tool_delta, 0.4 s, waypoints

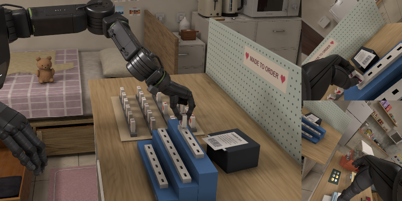R -217 324 531, 0 100 0, 99 0 -10, 81, tips 13 -10 103, 18 89 104, 3 90 105, -11 90 102, -24 88 86. L 101 482 1049, 15 99 5, -97 15 -19, 9, tips 13 -27 105, 20 -49 106, 5 -49 105, -9 -36 47, -18 -35 43. Base. Camera 627, 0 38 92, 100 -1 0

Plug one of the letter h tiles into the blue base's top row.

R500499500500500500500 L500504518500500500491t508453465i495527484m498524484r500500501l500500500 B500500500
